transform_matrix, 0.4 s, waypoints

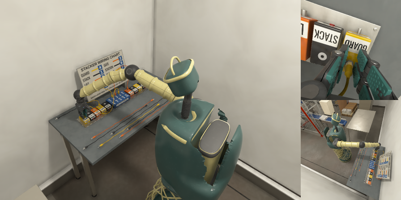R 959 -10 918, 5 -2 -100, 14 99 -1, 21. Base. Camera -263 829 2212, 42 -65 -63, -83 -55 1
matrix: -0.988 0.144 0.055 0.959 0.143 0.990 -0.021 -0.010 -0.057 -0.013 -0.998 0.918; gripper: 0.021
base: 0.000 0.000 0.000

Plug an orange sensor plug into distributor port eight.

matrix: -0.989 0.139 0.048 0.956 0.138 0.990 -0.025 -0.012 -0.051 -0.018 -0.999 0.968
